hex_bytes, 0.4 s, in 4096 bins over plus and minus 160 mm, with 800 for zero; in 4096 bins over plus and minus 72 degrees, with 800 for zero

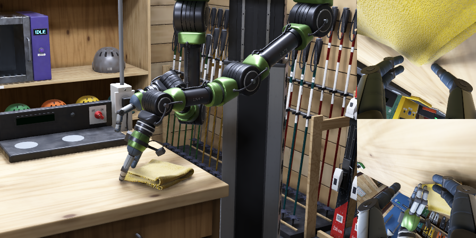R -161 555 1861, -39 79 -47, 75 57 34, 66, tips 0 -42 145, 12 41 146, -12 41 146. L -158 630 1737, -34 87 35, -27 27 -92, 56, tips 0 40 146, 12 -34 146, -12 -33 147. Camera 1561, 0 26 97, 100 0 0

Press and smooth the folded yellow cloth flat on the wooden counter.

7FC8027FC80080080078E80080080080080080080080080077E7F56E573285E85E8438007D68028007EC8028007EB800
